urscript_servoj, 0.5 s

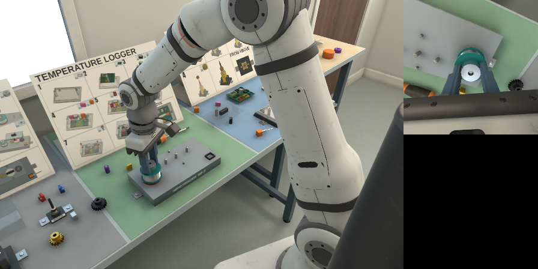R joints -32 22 113 0 46 -15, 461 250 85, 0 0 -100, -73 69 0, 31. Torso joints 412. Camera -158 328 644, 75 -28 -60, -36 -93 -1
servoj([-0.5583, 0.3772, 1.9695, -0.0010, 0.7966, -0.2562])
rq_move(184)
set_torso([0.412])

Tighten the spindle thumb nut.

servoj([-0.5605, 0.3806, 1.9647, -0.0074, 0.7954, 0.8155])
rq_move(253)
